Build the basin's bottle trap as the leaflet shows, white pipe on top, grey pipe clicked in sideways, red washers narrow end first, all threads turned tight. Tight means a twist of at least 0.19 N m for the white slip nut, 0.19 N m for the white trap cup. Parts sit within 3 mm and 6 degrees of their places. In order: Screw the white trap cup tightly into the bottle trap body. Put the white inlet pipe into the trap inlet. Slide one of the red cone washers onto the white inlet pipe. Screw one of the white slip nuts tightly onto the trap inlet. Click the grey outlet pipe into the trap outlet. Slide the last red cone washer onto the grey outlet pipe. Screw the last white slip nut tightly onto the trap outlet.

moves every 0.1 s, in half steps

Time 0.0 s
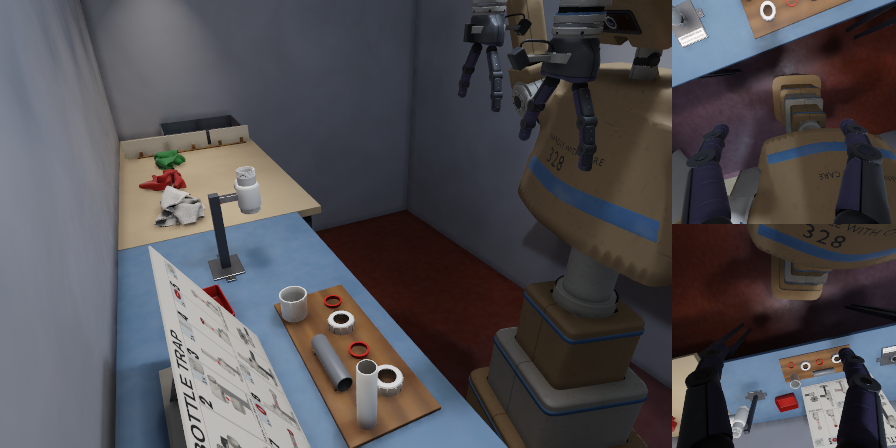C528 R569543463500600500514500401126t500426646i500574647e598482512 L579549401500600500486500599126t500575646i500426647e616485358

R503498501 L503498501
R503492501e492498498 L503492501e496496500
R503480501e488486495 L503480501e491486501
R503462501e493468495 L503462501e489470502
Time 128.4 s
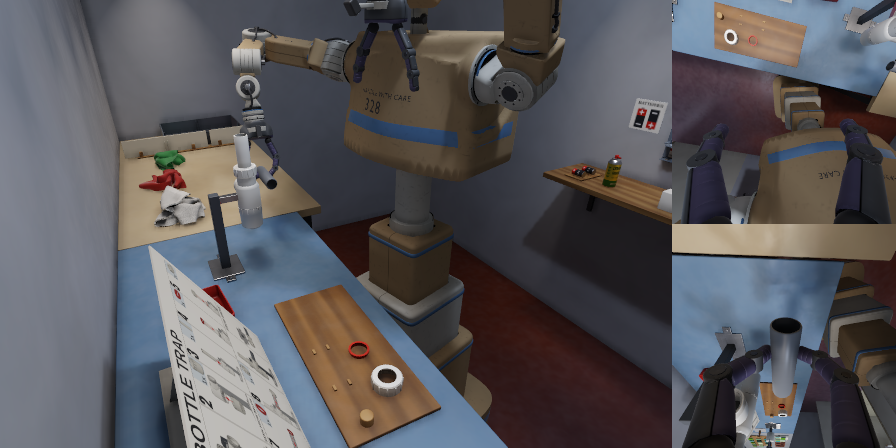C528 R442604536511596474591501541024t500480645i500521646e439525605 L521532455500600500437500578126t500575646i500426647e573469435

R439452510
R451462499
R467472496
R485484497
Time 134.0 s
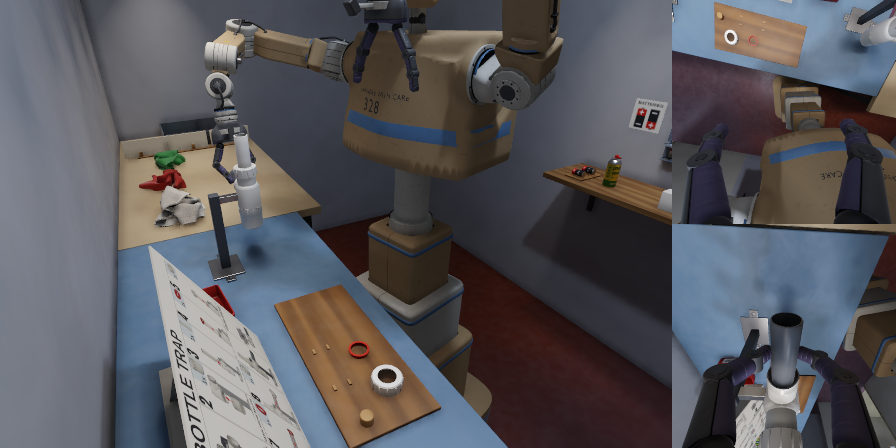C528 R430601515511597477591500542024t500480645i500521646e432518582 L521532455500600500437500578126t500575646i500426647e574470434

R500496504
R501496506
R500496504
R500496504
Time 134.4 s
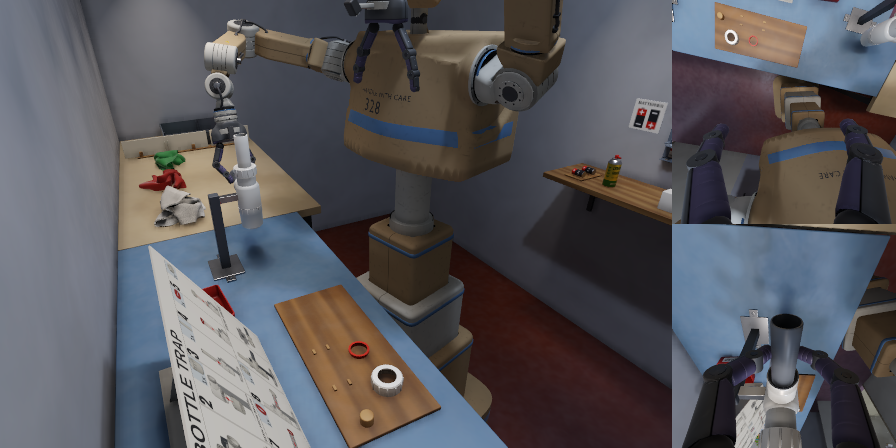C528 R430601515512596476591500542024t500480645i500521646e432519584 L521532454500600500437500578126t500575646i500426647e573469435

hold
hold
Rt500527487i500460478
R502494503t500510497i500485495
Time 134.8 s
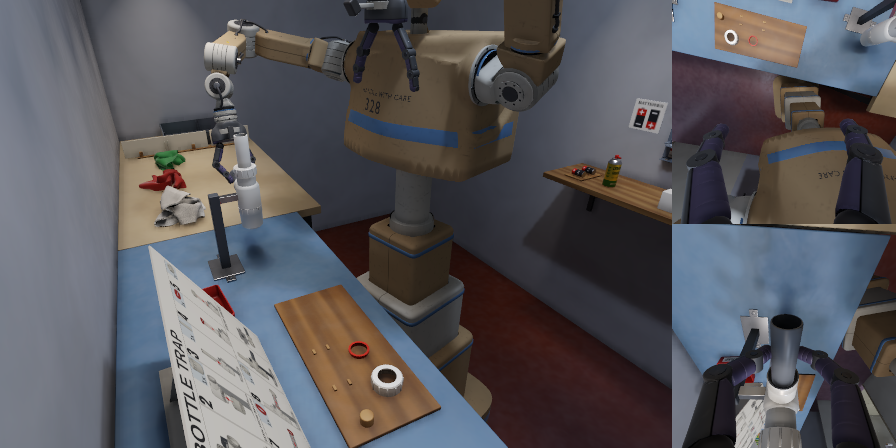C528 R430601515512596475591500542025t500480645i500521646e433519584 L521532455500600500437500578126t500575646i500426647e573469435

R500484504t500499500i500501500
R501472509t500497500i500503500
R506458515t500496499i500504499
R518456519t500489500i500510500
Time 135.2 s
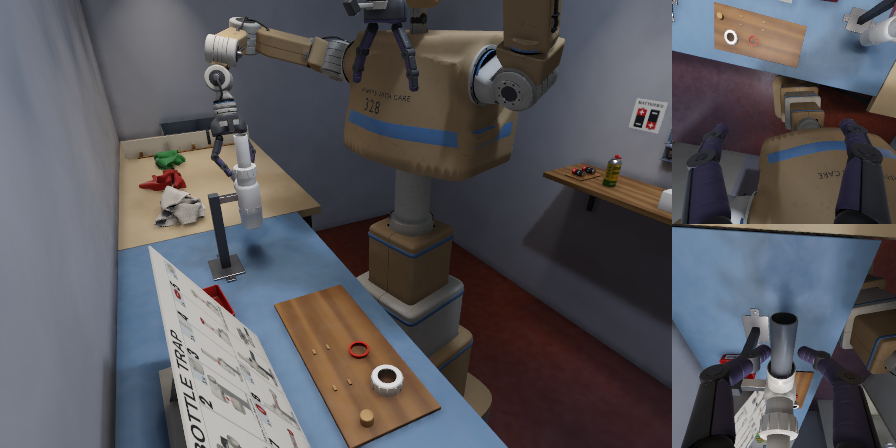C528 R430596517511596475591500542031t500477645i500524646e433517586 L521532455500600500437500578126t500575646i500426647e573469435

R548476523
R578498522e507498524
R598524517
R606544507t500499501
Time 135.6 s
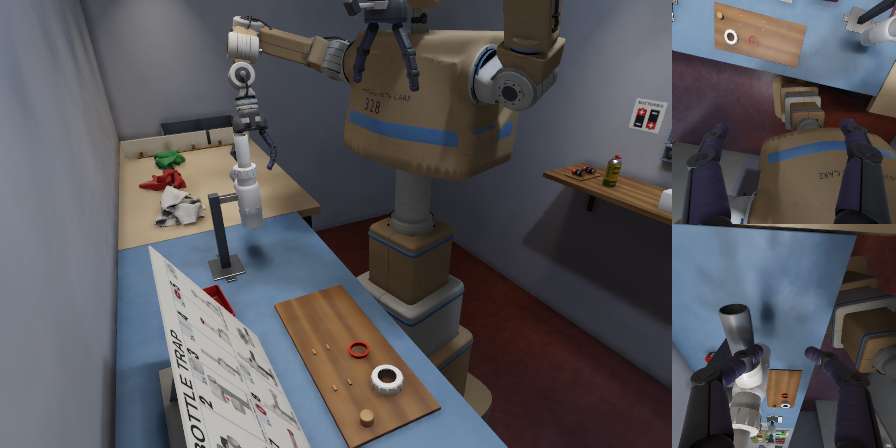C528 R446597522511596475591501542049t500467645i500533646e435517591 L521532455500600500437500578126t500575646i500426647e573469435

R602564489
R597576471500496500500
R584574453502486503500
R576564439502474508500e492522356
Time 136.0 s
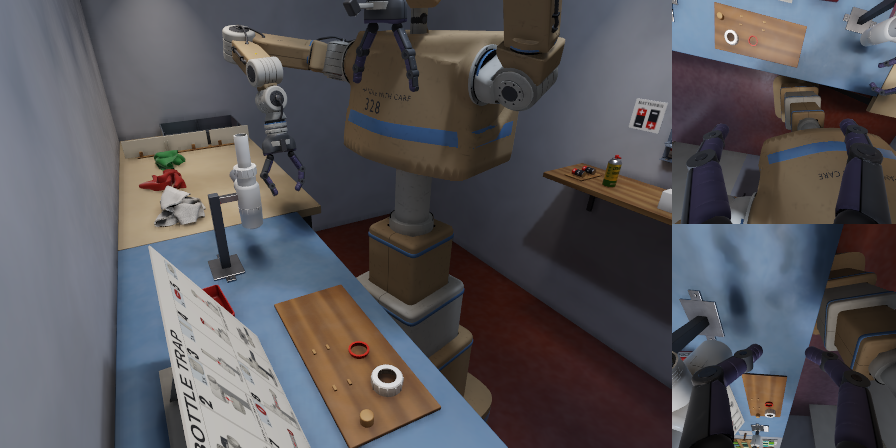C528 R464612515511597478588501548050t500467646i500533646e431522576 L521532455500600500437500578126t500575646i500426647e573469435

R568556426505460513500
R562550415507448517500
R557550407507438517500
R548552404510430517500
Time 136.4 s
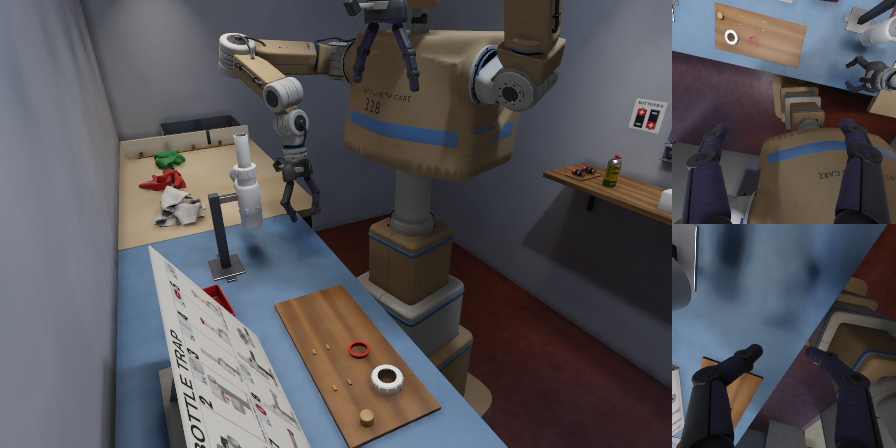C528 R475623498507599486564506577050t500467646i500533646e435527543 L521532455500600500437500578126t500575646i500426647e573469435

R525550411513420518500
R500542421515416517500e569514400
R488530444512432512500e558502429
R489518462509454507500e543504454
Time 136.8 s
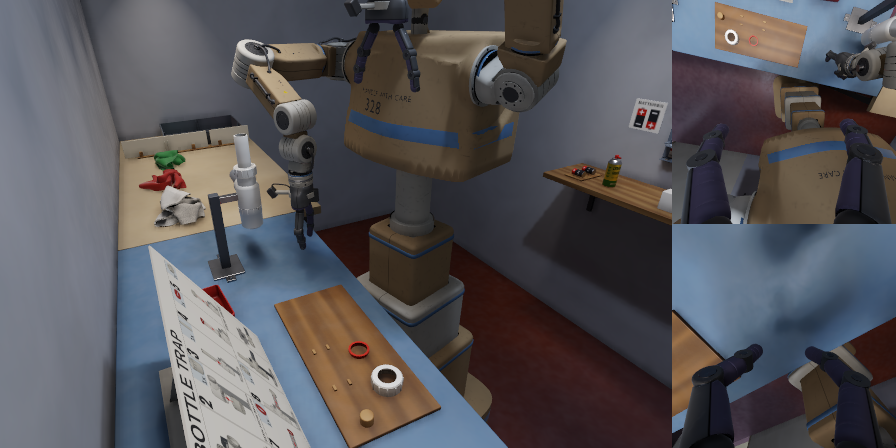C528 R476632483501600499517501599050t500467646i500533646e449530521 L521532454500600500437500578126t500575646i500426647e573469435

R493506483503476505500
hold
hold
hold
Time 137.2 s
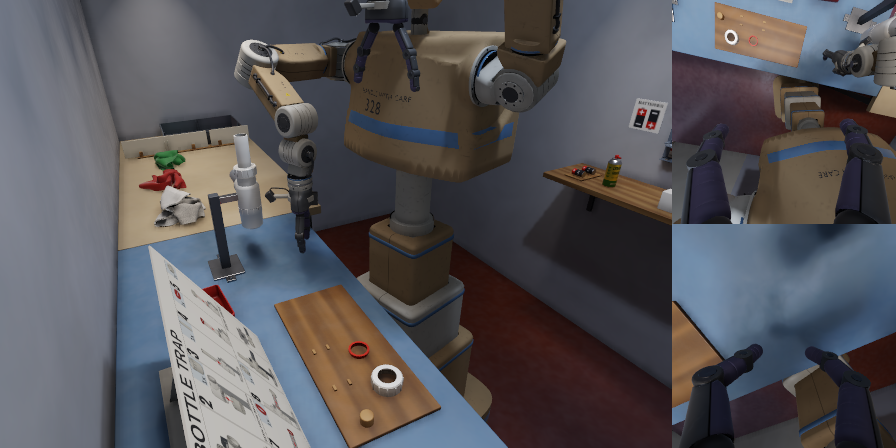C528 R475633482500600500510500600050t500467646i500533646e451530518 L521532455500600500437500578126t500575646i500426647e573469435

R501498502500500500500
hold
B501502500
B503509500
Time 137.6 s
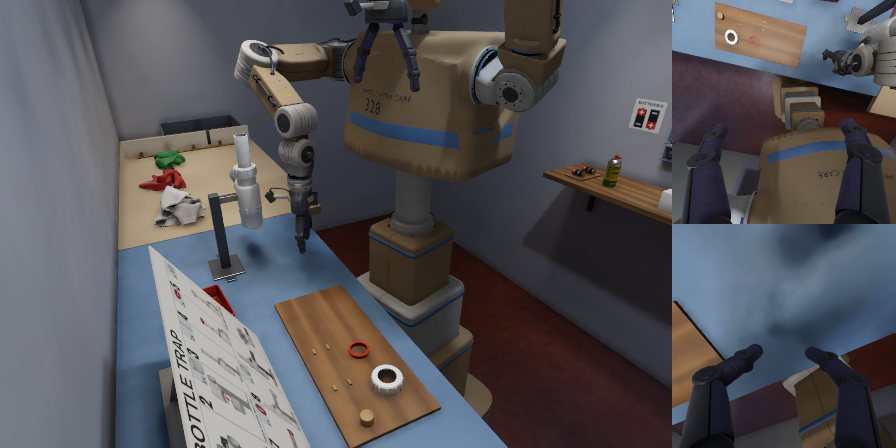C528 R475633481500600500510500600050t500467646i500533646e452530518 L521532454500600500437500578126t500575646i500426647e573469435

B507520500
B510531500
B513541500
B516549500
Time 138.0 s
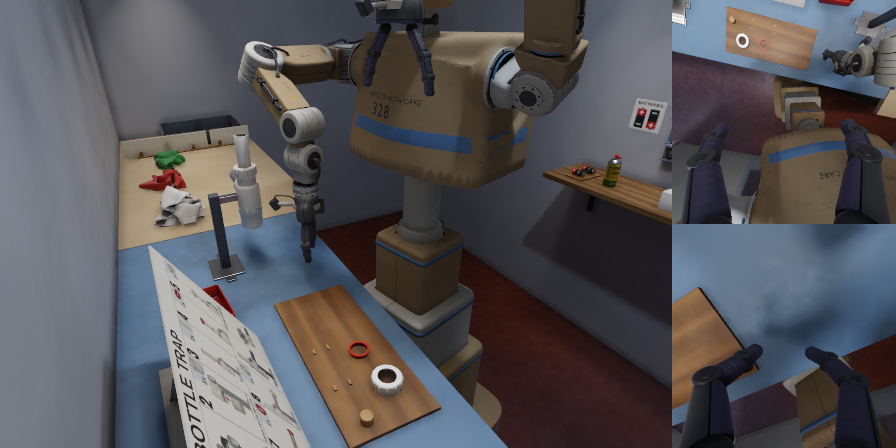C528 R480633468500600500510500600050t500467646i500533646e456530506 L527532441500600500437500578126t500575646i500426647e578470423

B519557500
B521563500
B522565500
B523567500
